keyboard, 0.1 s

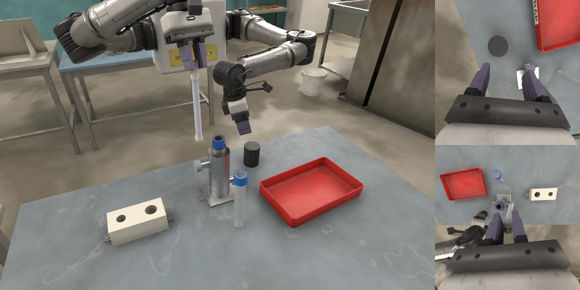R -53 196 581, 17 94 -31, -87 0 -49, 19. L 75 449 737, 27 96 1, 2 0 -100, 62. Camera 632, -1 58 81, 100 2 0

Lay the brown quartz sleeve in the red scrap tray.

R> a18 f11 s10 e2 x18 L> a6 r11 s5 e3 l3
